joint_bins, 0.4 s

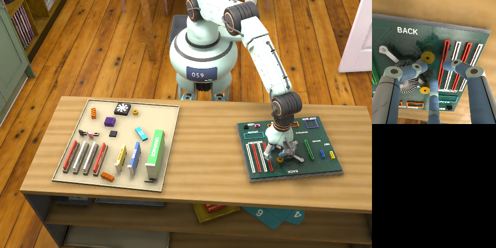R joints -27 59 56 -3 62 132, 591 298 60, 0 -1 -100, -24 -97 1, 35, tips 0 -22 145, 24 13 147, -23 13 147. Torso joints 320. Base. Camera 1474 85 1176, -67 -9 -74, -8 100 -4

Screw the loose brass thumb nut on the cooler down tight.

128 147 88 128 148 112 69 128 128 128 128 128 128 128 128 128 128 128 128 128
